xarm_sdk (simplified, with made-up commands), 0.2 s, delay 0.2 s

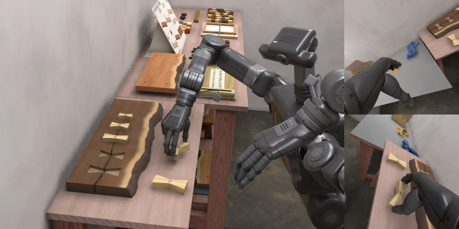R 447 -60 48, 0 0 -100, 55 84 0, 75, tips 15 3 125, 24 94 126, 6 94 125, -10 40 60, -21 40 54. L 308 447 290, 0 0 -100, -100 0 0, 96, tips 15 12 123, 21 -106 124, 4 -106 125, -13 -107 122, -28 -104 102. Base. Camera 548 1131 779, -6 -89 -46, -100 5 3
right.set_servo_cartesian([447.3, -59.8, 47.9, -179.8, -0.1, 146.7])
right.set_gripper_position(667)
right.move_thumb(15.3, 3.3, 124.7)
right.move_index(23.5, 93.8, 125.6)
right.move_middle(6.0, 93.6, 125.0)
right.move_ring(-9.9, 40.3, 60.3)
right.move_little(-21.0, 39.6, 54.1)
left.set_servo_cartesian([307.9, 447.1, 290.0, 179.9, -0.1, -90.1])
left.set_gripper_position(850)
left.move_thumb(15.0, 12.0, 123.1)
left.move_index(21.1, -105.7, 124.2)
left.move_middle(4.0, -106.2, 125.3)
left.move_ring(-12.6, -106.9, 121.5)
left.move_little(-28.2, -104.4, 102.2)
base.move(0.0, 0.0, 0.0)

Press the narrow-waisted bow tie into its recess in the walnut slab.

right.set_servo_cartesian([492.5, -53.7, 82.9, -179.9, 0.0, 132.6])
right.set_gripper_position(536)
right.move_thumb(18.1, 50.9, 114.6)
right.move_index(22.4, 69.9, 125.0)
right.move_middle(5.4, 68.2, 121.0)
right.move_ring(-9.9, 41.3, 56.9)
right.move_little(-21.0, 40.2, 52.3)
left.set_servo_cartesian([307.5, 447.0, 290.1, 180.0, -0.1, -90.1])
base.move(-0.1, -0.2, 0.0)
